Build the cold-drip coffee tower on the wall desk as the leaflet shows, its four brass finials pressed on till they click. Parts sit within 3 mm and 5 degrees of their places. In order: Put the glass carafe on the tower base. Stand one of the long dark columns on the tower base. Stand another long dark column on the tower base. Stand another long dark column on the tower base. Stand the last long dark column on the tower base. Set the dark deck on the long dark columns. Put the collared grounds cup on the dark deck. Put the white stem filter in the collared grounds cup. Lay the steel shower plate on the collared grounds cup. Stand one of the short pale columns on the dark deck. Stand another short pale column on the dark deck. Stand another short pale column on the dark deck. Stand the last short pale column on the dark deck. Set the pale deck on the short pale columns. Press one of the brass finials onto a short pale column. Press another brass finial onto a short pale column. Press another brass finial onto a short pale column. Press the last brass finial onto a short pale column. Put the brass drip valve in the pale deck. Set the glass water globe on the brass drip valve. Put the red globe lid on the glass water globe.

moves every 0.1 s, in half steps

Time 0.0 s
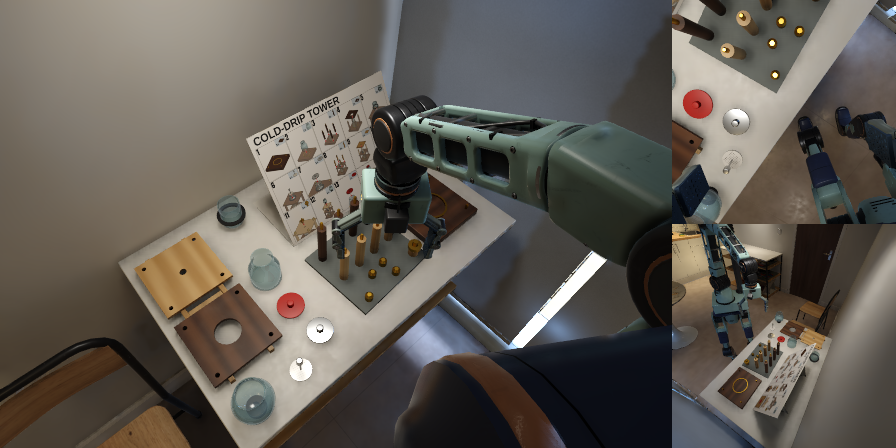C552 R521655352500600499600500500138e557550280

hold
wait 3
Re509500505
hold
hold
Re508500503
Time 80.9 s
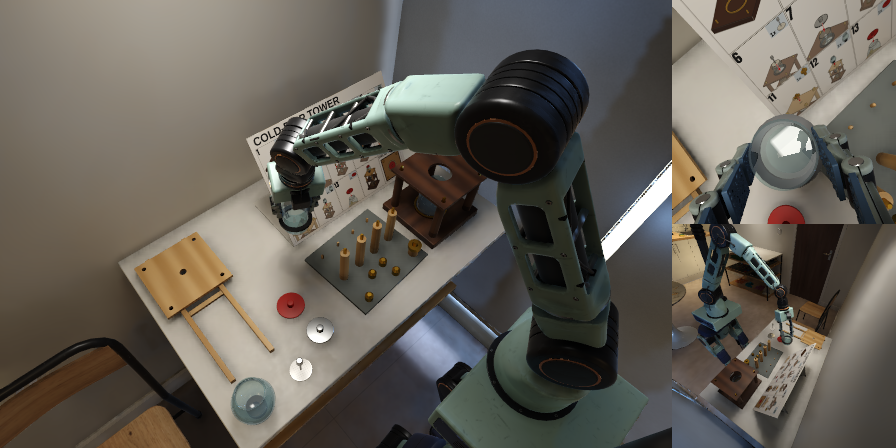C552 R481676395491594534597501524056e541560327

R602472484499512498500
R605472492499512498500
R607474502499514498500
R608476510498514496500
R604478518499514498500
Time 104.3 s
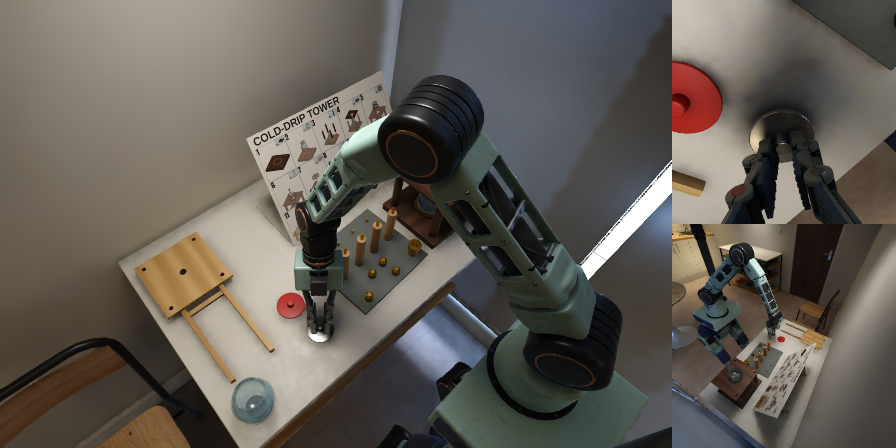C552 R492717347500594466600500500014e526576341

R507456508
R513450516
R524442527
R534436540
R543428552
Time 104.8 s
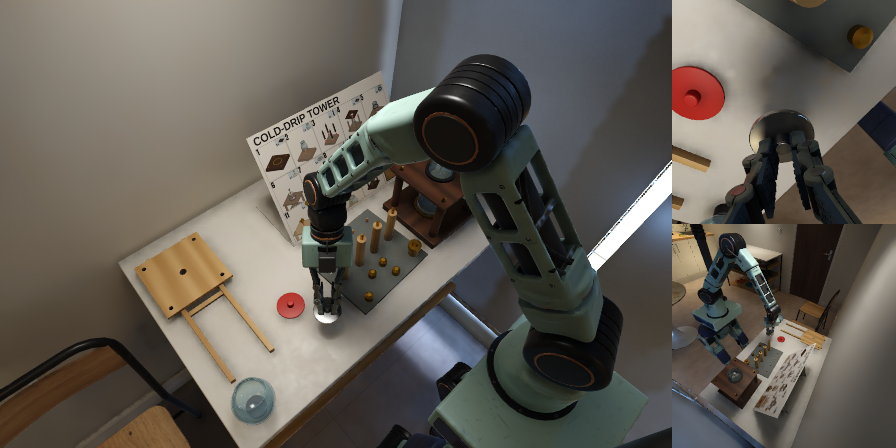C552 R497702353500594466600500500014e535567338

R549428558
R554430562
R554434564
R556436568
R558442569
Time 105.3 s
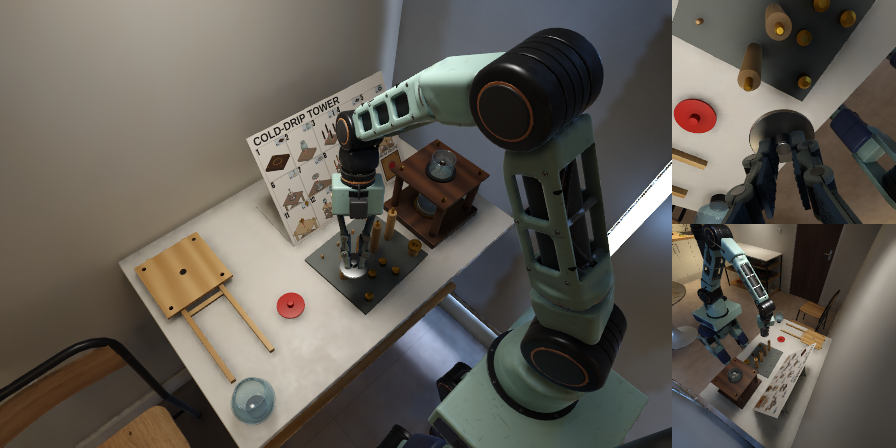C552 R512683371500594466600501500014e548560338

R559446571
R562450572
R563452574
R563456576
R564460578501502497500
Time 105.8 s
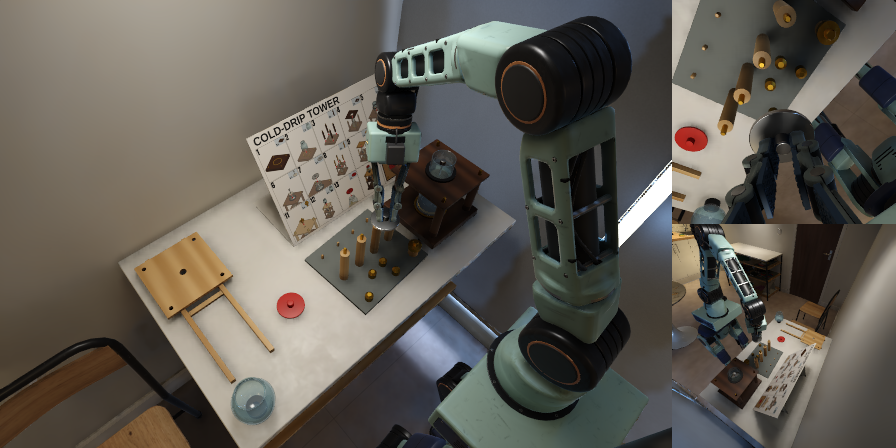C552 R528669390500594466600501501014e554560342

R567466579
R567470579
R567476581500500500500
R567480581
R568486582
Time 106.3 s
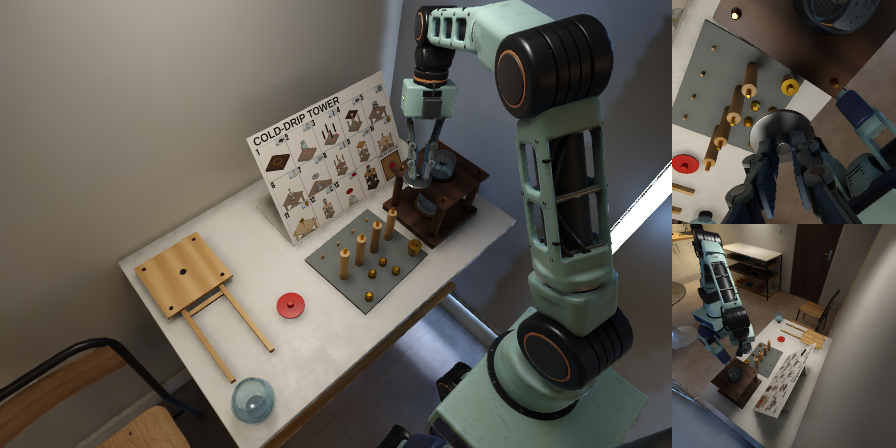C552 R547661413500594466600500500014e558565355

R567494581
R565502575
R558508567
R547512557
R531516539
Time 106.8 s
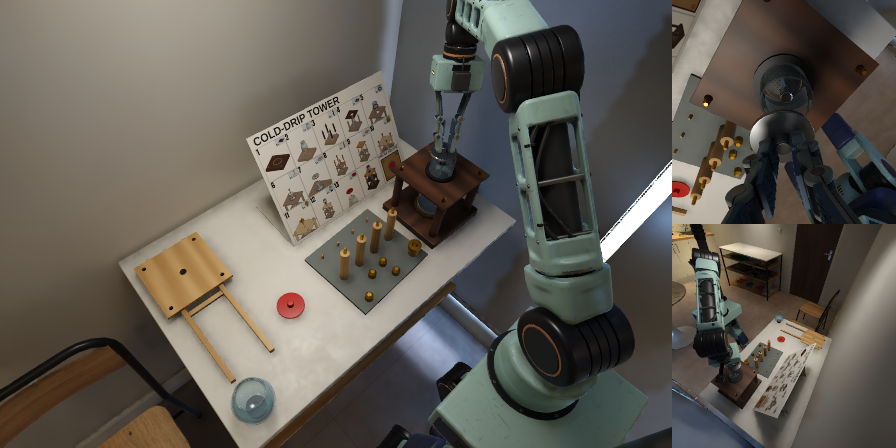C552 R563662432500594465600500499014e563577370

R516512519
R507506508
hold
hold
hold
R499502498
